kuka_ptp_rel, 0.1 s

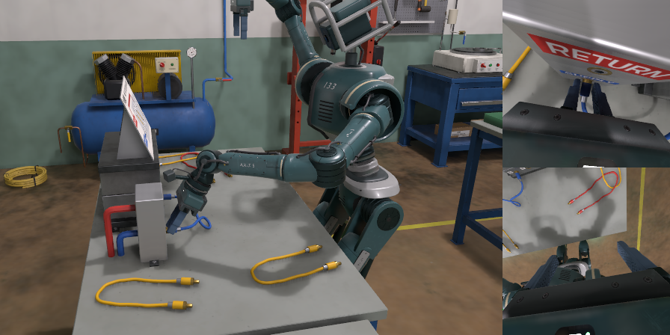R joints -14 147 52 81 146 -113 38, 346 -231 1368, 0 0 -100, 0 -100 0, 110. L joints 71 45 -77 79 58 -60 39, 642 286 920, 53 -1 -85, 0 -100 1, 23. Torso joints 412. Base. Camera 689 1404 1517, -21 -91 -36, -97 23 1

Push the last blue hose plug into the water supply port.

R: PTP_REL {A1 0.06, A2 -0.04, A3 0.01, A4 0.05, A5 0.01, A6 -0.01, A7 0.03}
L: PTP_REL {A1 -0.11, A2 0.38, A3 0.02, A4 0.69, A5 -0.16, A6 -0.10, A7 0.33}
L: GRIP(36.0)
